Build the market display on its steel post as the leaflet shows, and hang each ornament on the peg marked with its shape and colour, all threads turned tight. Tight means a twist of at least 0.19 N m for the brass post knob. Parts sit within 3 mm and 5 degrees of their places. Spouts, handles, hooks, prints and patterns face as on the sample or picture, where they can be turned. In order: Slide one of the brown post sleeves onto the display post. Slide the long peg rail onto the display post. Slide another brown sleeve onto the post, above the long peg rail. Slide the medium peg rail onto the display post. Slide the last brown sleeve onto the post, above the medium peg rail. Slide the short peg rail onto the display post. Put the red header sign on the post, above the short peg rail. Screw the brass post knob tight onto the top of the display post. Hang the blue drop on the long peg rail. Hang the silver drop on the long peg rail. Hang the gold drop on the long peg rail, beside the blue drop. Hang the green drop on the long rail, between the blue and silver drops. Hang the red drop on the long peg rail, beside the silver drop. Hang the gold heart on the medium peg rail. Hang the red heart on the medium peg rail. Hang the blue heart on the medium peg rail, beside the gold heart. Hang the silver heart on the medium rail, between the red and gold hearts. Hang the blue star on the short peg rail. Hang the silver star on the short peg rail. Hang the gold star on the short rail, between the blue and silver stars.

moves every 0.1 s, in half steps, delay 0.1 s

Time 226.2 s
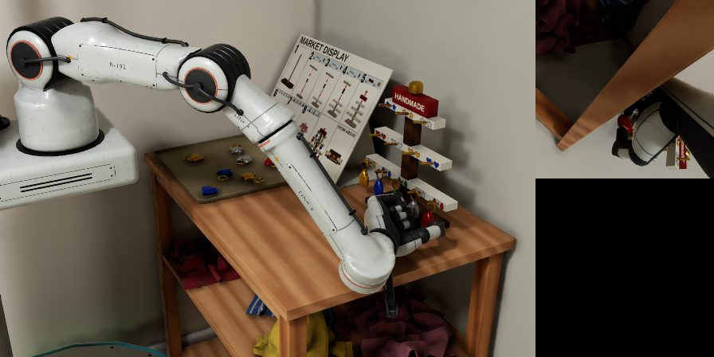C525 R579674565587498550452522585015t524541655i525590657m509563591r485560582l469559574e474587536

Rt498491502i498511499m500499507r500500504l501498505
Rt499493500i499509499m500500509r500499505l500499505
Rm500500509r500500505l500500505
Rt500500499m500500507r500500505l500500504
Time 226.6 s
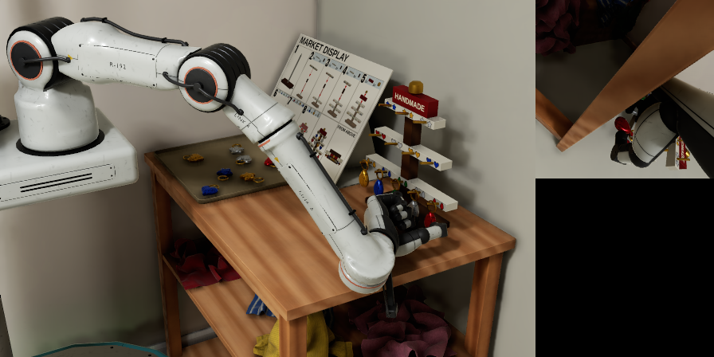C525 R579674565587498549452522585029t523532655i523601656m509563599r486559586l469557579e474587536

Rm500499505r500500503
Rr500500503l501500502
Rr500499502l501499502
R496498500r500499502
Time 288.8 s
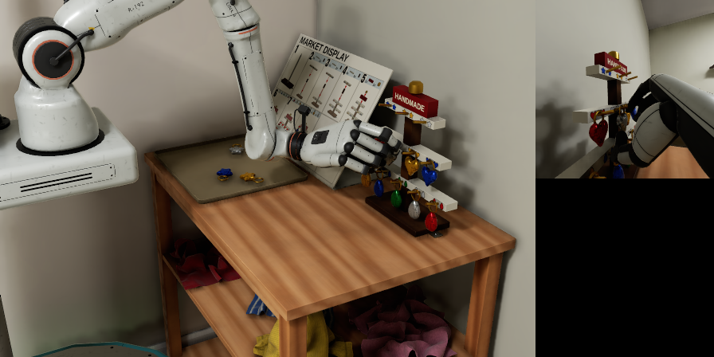C525 R563652595590544494529432433028t523532654i524601657m509562605r486559591l469556582e468551606

R464494493500498502500r500499502l500500502
R456496496499498506500
R439500507499500514500r500499501l501499501
R422504521496500524500r500499501l501499501
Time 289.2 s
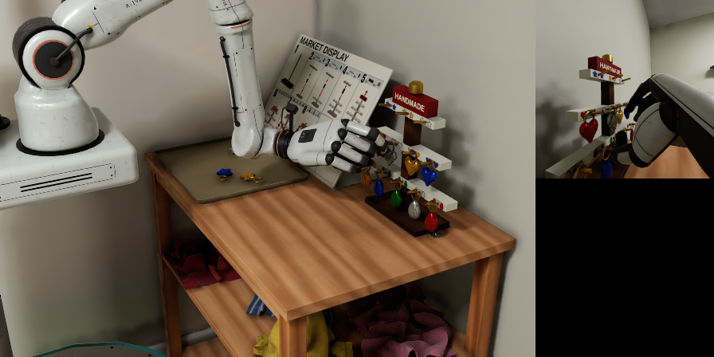C525 R553652595587549494533433433028t523532654i524601657m509562605r486558593l469556584e464545608

R411512536493498534500
R408518548495498540500
R409520556494494542500
R413520559494492542500
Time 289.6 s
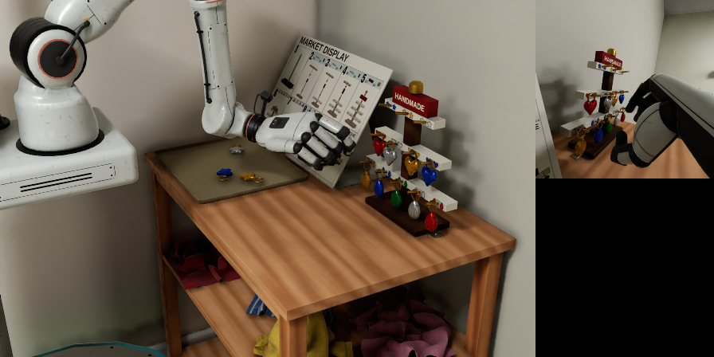C525 R533657605572570494551441437028t523532654i524601657m509562605r486557594l470555585e451533615

R412520563494488542500
R412520563496486542500
R412520565496484542500
R412518567495482540500
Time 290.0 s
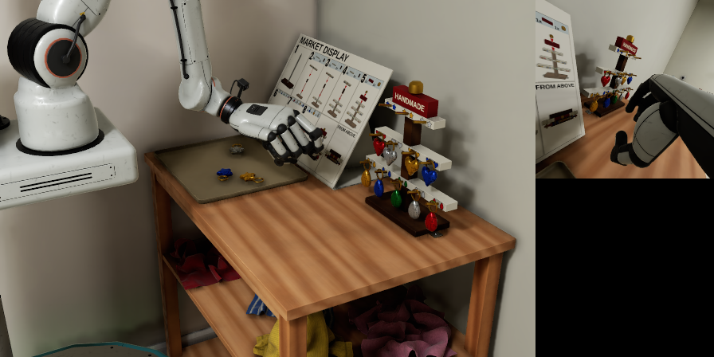C525 R512662619549587496572457445028t523532654i524601657m509562605r486557594l470555585e437522617

R414518567493478538500
R414518569493476538500
R414516567493474536500
R414516567491472535500
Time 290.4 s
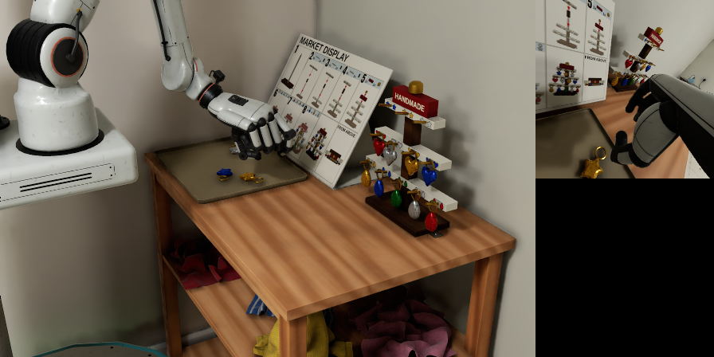C525 R493667634526596496588474460028t523532654i524601657m509562605r486557594l470555585e425516618

R414516567489470533500
R418518563487468531500
R427522554488470527500
R440524545490474521500
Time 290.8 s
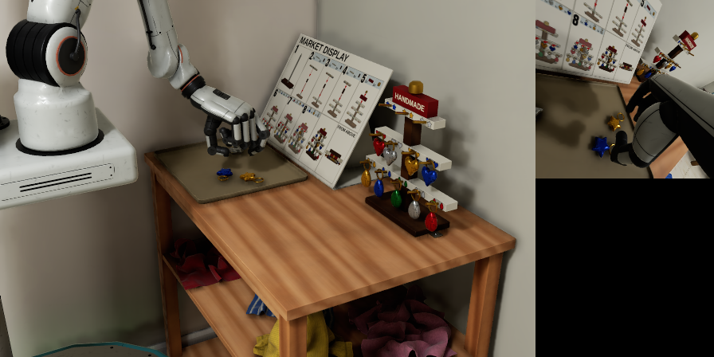C525 R474671646507599489598491482028t523532654i524601657m509562605r486557594l470555585e418514621

R461526529495482516500
R481526512497488510500
R492516505
hold
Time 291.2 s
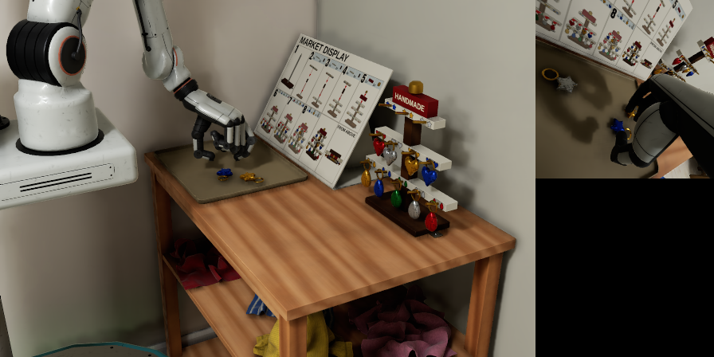C525 R468677650502599485600497492028t523532654i524601657m509562605r486557594l470555585e417516624

hold
hold
R501508494t501504500i500498499
R503518490500502500500i500496499
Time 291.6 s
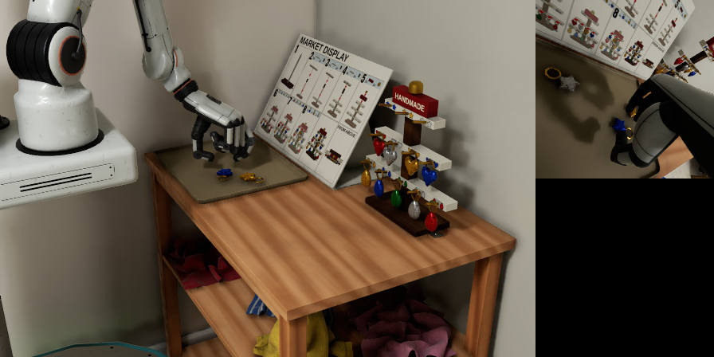C525 R468677651501599486600497492028t523532654i524601657m509562605r486557594l470555585e417517624

R503524492t500502500i500499499
R500524496t500505499i500496499m500499499r500500498l501500499
R498524496t500501500i500498500m500500501r500500501l501500500
R500520496t500504499i500495499m500500499r500500499l500500499
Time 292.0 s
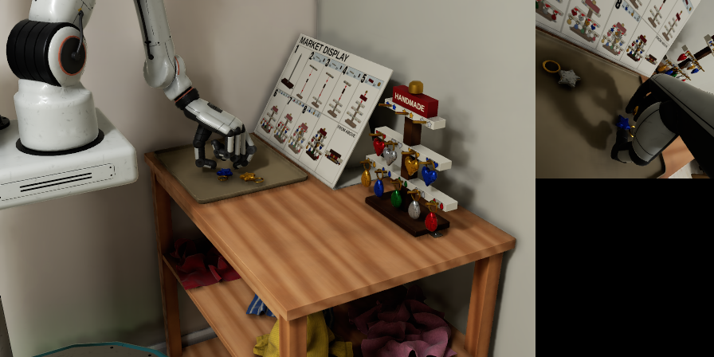C525 R468683650501599486600498491020t524538654i524596655m509562605r486557593l470555584e420521628

R500510496t500499501i500500501m500500501r500500501l500500501
hold
hold
hold
Rt500503500i500497500
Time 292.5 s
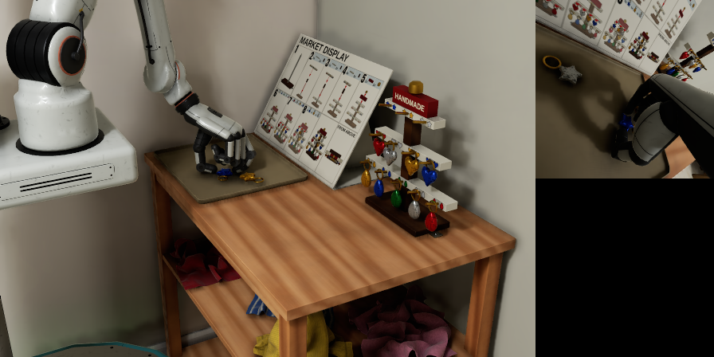C525 R468684649501599486600498491020t524537655i524596656m509562605r486557594l470555585e421522629

Rt501505500i501495500
hold
Ri500495500
Ri500495500
Rt500501500i500495500
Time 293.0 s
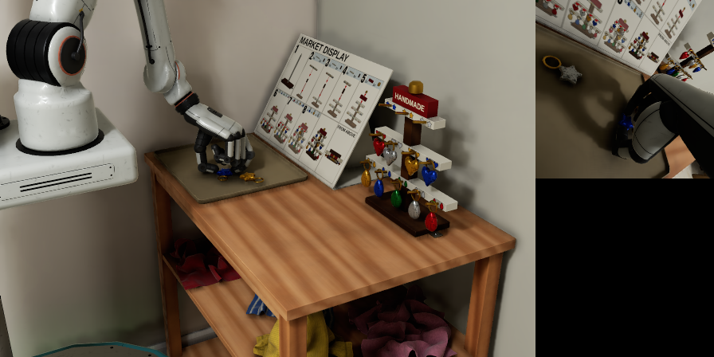C525 R468684649501599486600498491013t525542655i525591656m509562605r486557594l470555585e421522629

Rt500502500i501495500
Rt500503500i501495500
Rt500499500i500499500
Rt500502498i500498498m500500498r500500498l501501498
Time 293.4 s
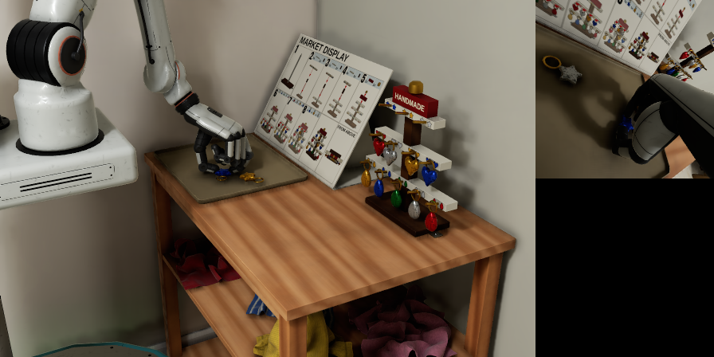C525 R468684649501599486600497491010t525543655i525586657m509562605r486557594l470555585e421522629

Rt500503498i500497498m500499495r500500496l501501496
Rr500500496
Rt500504499i501496499m500500495r500500496l501501496
Rm500500495r500500496l501501496
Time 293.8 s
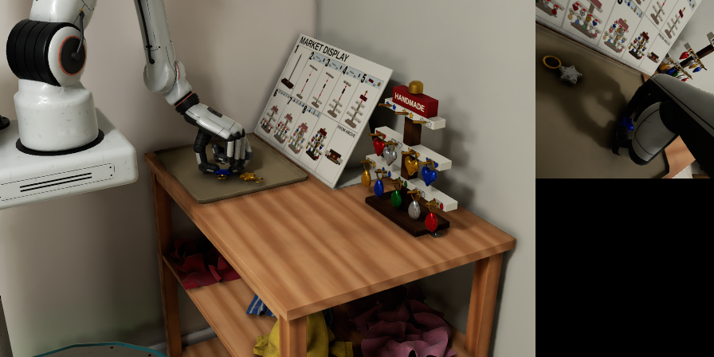C525 R468684649501599486600498491009t525543654i525586656m509561601r486557591l470556581e421522629

Rr500500496
R500496498m500500496r500501496l500501497
R506484499498498498500m500500496r500501496l500501497
R514470495495496494500
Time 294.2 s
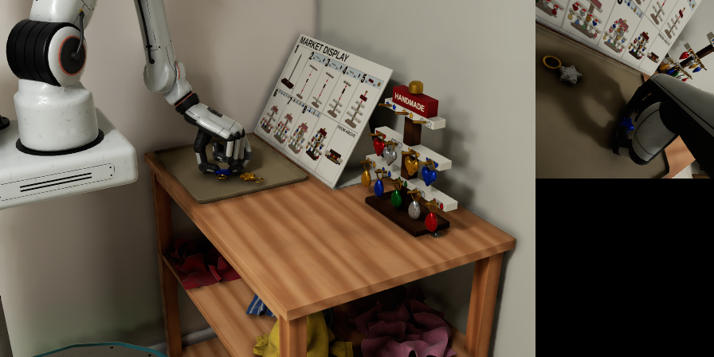C525 R469684649501599486600497491009t524543654i526586657m509561596r486557585l470558577e420522628

R531460491489492487500m500501497r499501497l500501498
R547458486484486481500
R562458481476482474500
R568462478473478470500t501504499m500501499r500502499
